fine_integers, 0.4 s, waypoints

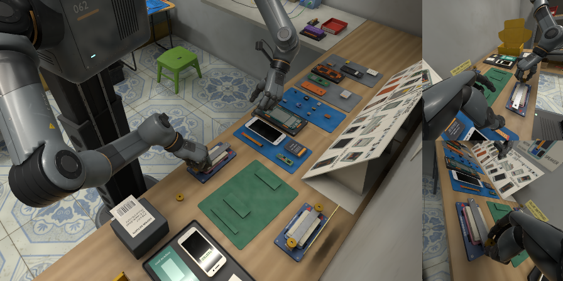R 347 28 56, 2 3 -100, 86 50 3, 17, tips 18 30 123, 25 64 124, 6 64 124, -14 43 56. L 429 263 187, -37 -28 -88, -61 79 0, 38, tips 17 -9 124, 27 -83 125, 6 -44 75, -13 -40 67. Base. Camera 682 -430 819, -35 57 -75, 84 54 2
34711,2770,5617,15647,27201,499,1699,1812,3037,12324,2508,6414,12405,560,6359,12370,-1358,4308,5619,42867,26334,18651,8620,-25303,2091,3776,1709,-915,12370,2686,-8319,12486,560,-4362,7454,-1310,-4027,6701,0,0,0

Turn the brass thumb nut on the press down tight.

34813,2984,5617,16266,26715,425,201,2108,6134,11025,2420,4847,11845,560,5047,11783,-1348,4312,5611,42921,26402,18670,8618,-25297,2096,3780,1717,-896,12368,2641,-8339,12485,560,-4400,7424,-1312,-4027,6711,5,-5,-3
